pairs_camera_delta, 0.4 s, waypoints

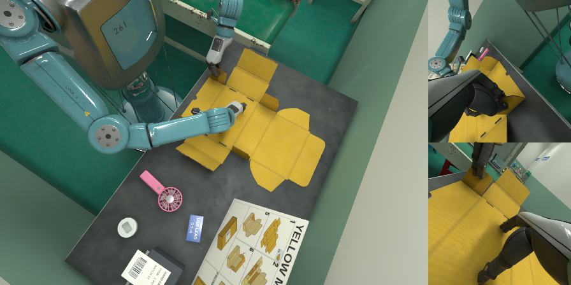R 62 -88 844, 0 31 95, 65 -72 23, 96, tips 15 -13 123, 21 106 124, 5 105 125. L 10 -277 859, 11 40 91, 48 -82 31, 0, tips 15 -38 124, 22 -51 126, 5 -52 125. Base. Camera 1581, 4 -33 -94

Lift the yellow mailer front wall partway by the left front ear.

R: position x=-2 y=+5 z=+12 rotation rx=-0.8 ry=-1.4 rz=+0.6 grip=-1 thumb thumb_x=+1 thumb_y=+3 thumb_z=+1 index index_x=+0 index_y=+0 index_z=+0 middle middle_x=-2 middle_y=+7 middle_z=+0 | L: position x=+20 y=+7 z=-14 rotation rx=+2.7 ry=-4.6 rz=+1.7 thumb thumb_x=+2 thumb_y=-19 thumb_z=-8 index index_x=-2 index_y=+12 index_z=-5 middle middle_x=+0 middle_y=+7 middle_z=-4 | base forward=+0 left=+0 turn_left=+0.0
